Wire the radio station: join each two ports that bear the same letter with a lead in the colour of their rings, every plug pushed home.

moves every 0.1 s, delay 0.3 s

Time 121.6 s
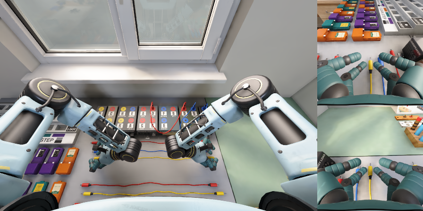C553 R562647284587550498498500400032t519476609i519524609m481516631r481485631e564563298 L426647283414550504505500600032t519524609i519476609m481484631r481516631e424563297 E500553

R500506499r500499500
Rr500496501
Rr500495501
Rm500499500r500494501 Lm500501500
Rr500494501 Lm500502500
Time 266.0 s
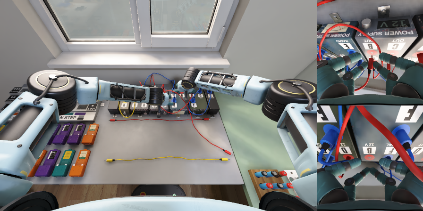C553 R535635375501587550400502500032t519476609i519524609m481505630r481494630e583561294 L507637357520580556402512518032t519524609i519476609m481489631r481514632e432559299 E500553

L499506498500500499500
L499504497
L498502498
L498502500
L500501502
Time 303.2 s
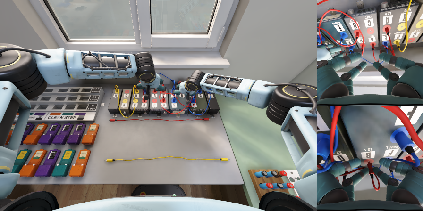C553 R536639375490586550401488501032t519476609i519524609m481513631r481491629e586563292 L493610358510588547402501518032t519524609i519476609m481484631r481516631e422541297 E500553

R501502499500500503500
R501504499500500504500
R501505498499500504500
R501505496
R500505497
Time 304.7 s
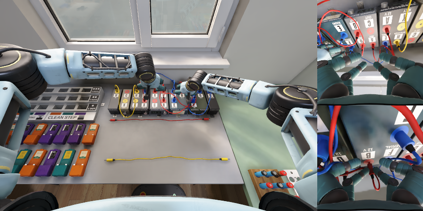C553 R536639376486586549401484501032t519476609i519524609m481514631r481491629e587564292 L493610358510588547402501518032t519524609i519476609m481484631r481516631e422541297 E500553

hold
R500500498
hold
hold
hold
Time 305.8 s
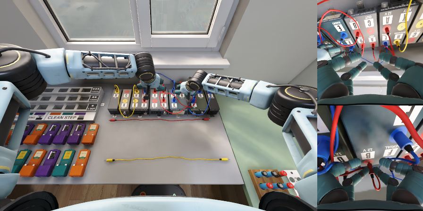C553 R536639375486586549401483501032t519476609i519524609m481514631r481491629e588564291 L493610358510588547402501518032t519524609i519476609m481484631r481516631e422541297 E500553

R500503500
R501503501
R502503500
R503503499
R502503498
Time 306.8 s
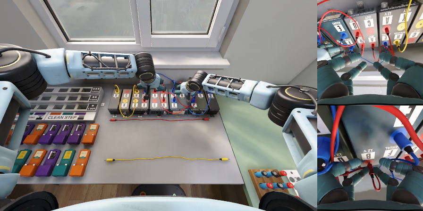C553 R536639375486586549401484501032t519476609i519524609m481514631r481491629e588564291 L493610358510588547402501518032t519524609i519476609m481484631r481516631e422541297 E500553

hold
hold
hold
R501502497
R501502496
R503503496
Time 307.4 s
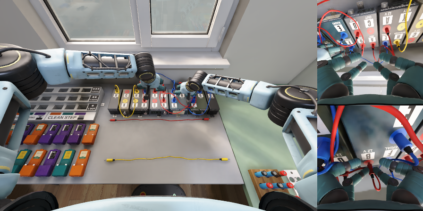C553 R536639375486586549401484501032t519476609i519524609m481514631r481491629e588564291 L493610358510588547402501518032t519524609i519476609m481484631r481516631e422541297 E500553

R503503497
R504502498
R504502500
hold
hold
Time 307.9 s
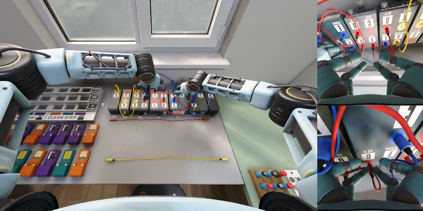C553 R536639374486586549401484501032t519476609i519524609m481514631r481491629e589564291 L493610358510588547402501518032t519524609i519476609m481484631r481516631e422541297 E500553

R502503500
R501503500
R500503500
hold
R500503498
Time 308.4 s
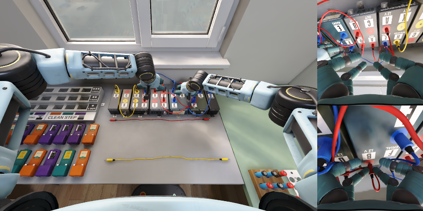C553 R537639375486586549401484501032t519476609i519524609m481514631r481491629e589564291 L493610358510588547402501518032t519524609i519476609m481484631r481516631e422541297 E500553

R501503497
hold
hold
hold
R502501499499496500500
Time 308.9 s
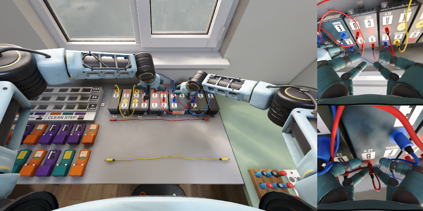C553 R536639375486586549401484501032t519476609i519524609m481514631r481491629e588564291 L493610358510588547402501518032t519524609i519476609m481484631r481516631e422541297 E500553

R503501499498492500500
R504500499497489499500
R504500500496487499500
R503500500496487499500
R502501500496488499500
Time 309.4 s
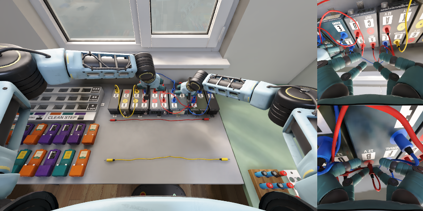C553 R536639375485587548401484498032t519476609i519524609m481514631r481491629e588564291 L493610358510588547402501518032t519524609i519476609m481484631r481516631e422541297 E500553

hold
R501502499498495499500
hold
hold
hold
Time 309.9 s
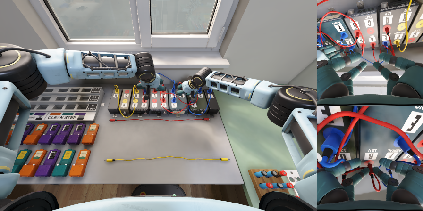C553 R537639375479589541403485483032t519476609i519524609m481513631r481491629e588565291 L493610358510588547402501518032t519524609i519476609m481484631r481516631e422541297 E500553

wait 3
R501503498
hold
R500503498
R498503499
R498503501
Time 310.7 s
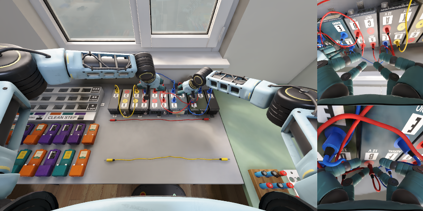C553 R537639375479589540403485481032t519476609i519524609m481513631r481491629e588565291 L493610358510588547402501518032t519524609i519476609m481484631r481516631e422541297 E500553

R499502502
R501502501
R502500500
hold
R500499497
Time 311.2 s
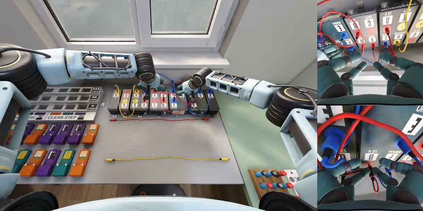C553 R537640375479589540403485481032t519476609i519524609m481508629r481496627e587565292 L493610358510588547402501518032t519524609i519476609m481484631r481516631e422541297 E500553

hold
hold
hold
hold
hold
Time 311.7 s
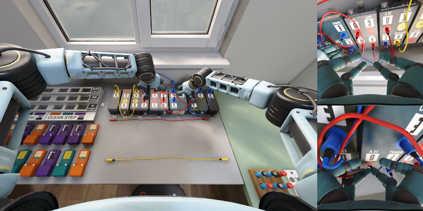C553 R537640375479589539403485481032t519476609i519524609m481507629r481496627e587565291 L493610358510588547402501518032t519524609i519476609m481484631r481516631e422541297 E500553

R500499498
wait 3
R499497498
R498494498499499499500
R497489499497496496500
R495485500495493493500e484489510
R492483501493491489500
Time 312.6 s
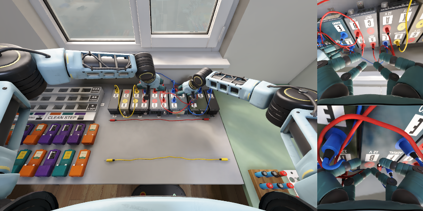C553 R537640375479589539403485481032t519476609i519524609m481507629r481496627e587565291 L493610357510588547402501518032t519524609i519476609m481484631r481516631e422541297 E500553

R489482501492489488500
R488484501492490488500
R488486501494491490500
R491490500496494493500
hold
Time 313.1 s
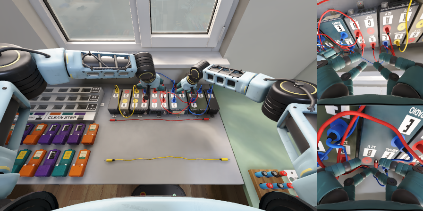C553 R535635375485594531404493473032t519476609i519524609m481507629r481496627e582561294 L493609357510588547402501518032t519524609i519476609m481484631r481516631e422541297 E500553

R497496499
hold
hold
hold
hold
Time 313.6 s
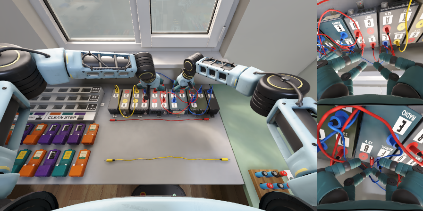C553 R532631375491596525406500466032t519476609i519524609m481507629r481496627e575559297 L493609357510588547402501518032t519524609i519476609m481484631r481516631e422541297 E500553

hold
hold
Rm500502502r500494504
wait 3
Rr500499501
hold
hold
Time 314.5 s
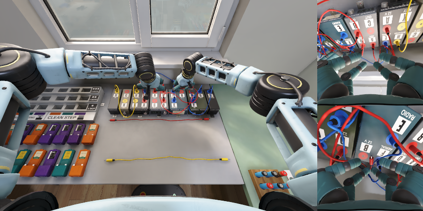C553 R532631375491596525406500466032t519476609i519524609m481509631r481491630e574559297 L493609357510588547402501518032t519524609i519476609m481484631r481516631e422541297 E500553

hold
hold
Rm500506500r500494500
hold
hold
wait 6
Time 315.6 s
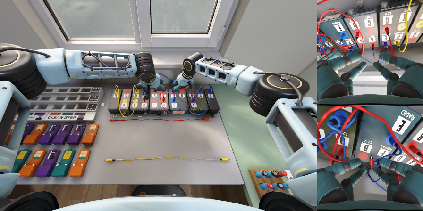C553 R532631375491596525406500466032t519476609i519524609m481515631r481485631e574559297 L493609357510588547402501518032t519524609i519476609m481484631r481516631e422541297 E500553

R499502498499500500500
R499505497499499500500
R499511496498498499500
R499515496498497499500
R499517496498497499500
R499518497498497499500
R499516498
R499515499
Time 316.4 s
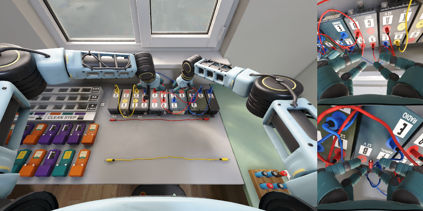C553 R532635375491597522407500464032t519476609i519524609m481515631r481485631e573561297 L493609357510588547402501518032t519524609i519476609m481484631r481516631e422541297 E500553

R499512499
R500509499
R500507498
hold
hold
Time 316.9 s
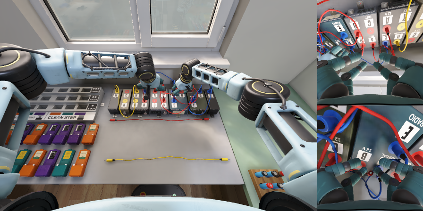C553 R532640375491598520408499462032t519476609i519524608m481515631r481485631e569564297 L493610357510588547402501518032t519524609i519476609m481484631r481516631e422541297 E500553

hold
R500501497
R500499497
R501494497503500500500
R501489496504501500500
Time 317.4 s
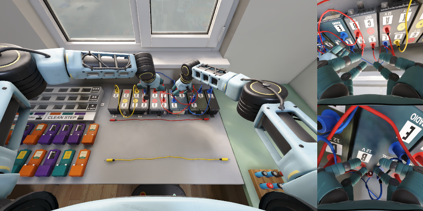C553 R532641375491598520407499462032t519476609i519524608m481515631r481485631e568565297 L493610358510588547402501518032t519524609i519476609m481484631r481516631e422541297 E500553

R502485495505501501500
R503482495505502501500
R504480495506502501500
R505479496506503501500e519486497
R506480496505503502500
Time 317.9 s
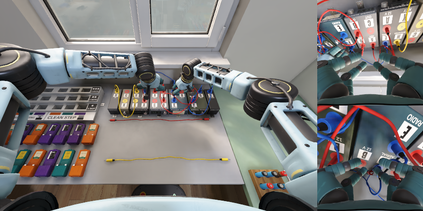C553 R532637374490597523407499463032t519476609i519524609m481515631r481485631e572563296 L493609357510588547402501518032t519524609i519476609m481484631r481516631e422541296 E500553

R506481496505503502500
R506483496
R505486496503502501500
R504489497
R502493497
